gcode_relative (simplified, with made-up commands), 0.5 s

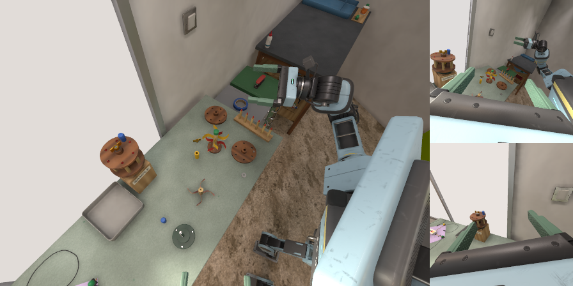R 458 -396 1338, 98 12 -13, 15 -97 20, 110. L 399 119 1296, 28 -95 -11, -95 -29 10, 110. Base. Camera 436 92 1757, 13 -49 -86, -94 -34 5

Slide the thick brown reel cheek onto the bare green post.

M100 (base) 12.2 15.8 0.2
